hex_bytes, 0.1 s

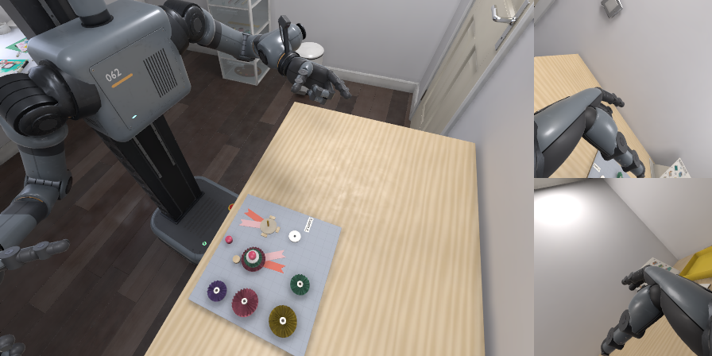R -316 316 73, 100 3 7, 7 -27 -96, 96, tips 17 -13 122, 29 106 124, 6 107 125, -18 107 121. L 103 344 481, -1 -4 -100, -96 -28 2, 70, tips 17 13 122, 29 -105 124, 6 -43 77, -13 -39 69. Camera 602, -4 81 59, 100 5 0

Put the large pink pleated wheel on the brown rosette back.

8008008008008008000008008008008008008008008008008008008007B58328807C578B86A6D98007C08007F384C7E7800800800800800800
